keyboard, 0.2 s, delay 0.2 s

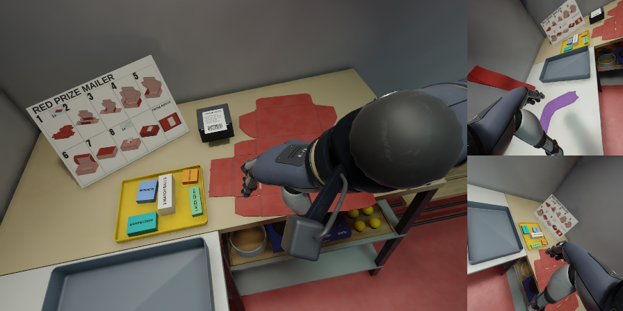R 18 364 210, 0 100 0, -74 0 68, 96, tips 15 -12 123, 21 106 124, 4 106 125, -13 107 122, -28 104 102. L -120 418 -236, 0 100 0, 74 0 -68, 96, tips 15 12 123, 21 -106 124, 4 -106 125, -13 -107 122, -28 -104 102. Base. Camera 739, -10 75 66, 99 13 0

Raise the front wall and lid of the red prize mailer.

L> w1 B 23 0 0.0
